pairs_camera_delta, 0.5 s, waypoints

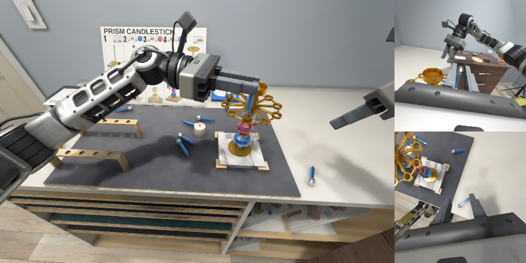R 316 -26 346, -20 39 90, 88 -33 34, 42. L 99 -86 298, 95 24 -20, -31 65 -69, 18. Base. Head 3 44. Camera 412, 0 -72 -69

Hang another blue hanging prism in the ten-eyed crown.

R: position x=+0 y=+0 z=+0 | L: position x=+3 y=+10 z=+9 rotation rx=+0.0 ry=+0.0 rz=+0.0 grip=-9
